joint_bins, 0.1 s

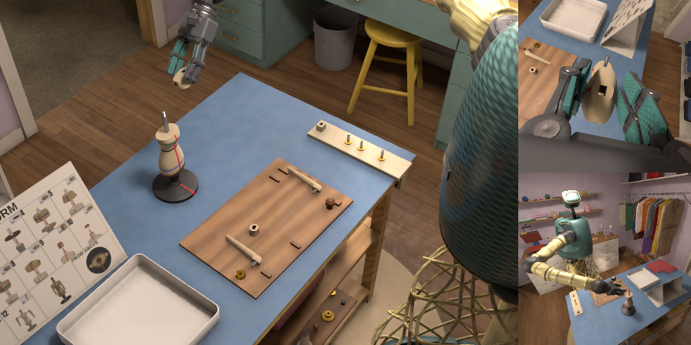R joints 101 69 66 90 140 50 -64, 787 -415 350, 29 69 -66, 89 -45 -7, 45. Torso joints 829. Base. Camera 445 940 1400, 8 -69 -72, -100 -9 -2

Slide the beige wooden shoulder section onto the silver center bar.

127 124 128 128 128 124 130 93 128 128 128 128
